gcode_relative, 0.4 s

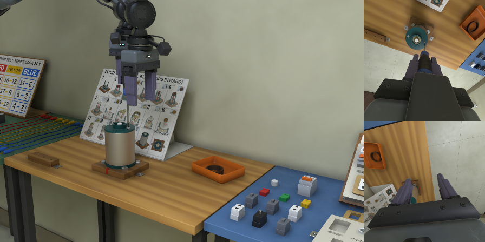R 383 -277 288, 1 0 -100, -93 -37 0, 62. L 447 -73 297, 0 1 -100, 53 -85 -1, 30. Base. Camera -109 -1184 514, 54 80 -27, 83 -56 1

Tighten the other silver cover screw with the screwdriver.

T2 G91 G1 X-0.4 Y0.1 Z2.6 A0.0 B0.0 C47.1 S0.5
